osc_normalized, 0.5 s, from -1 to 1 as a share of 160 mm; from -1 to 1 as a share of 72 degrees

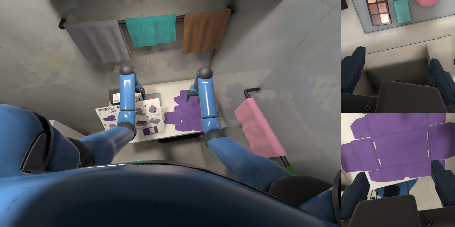R 581 -77 208, 2 3 -100, 19 -98 -2, 94. L 564 318 184, 2 2 -100, -7 -100 -2, 94. Base. Camera 93 12 878, 47 7 -88, 15 -99 0

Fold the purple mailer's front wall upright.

[0.016, -0.158, -0.058, 0.074, -0.073, 0.617, -1.00, 0.157, -0.824, 0.091, 0.042, -0.025, -0.275, -1.00, 0.000, 0.000, 0.000]
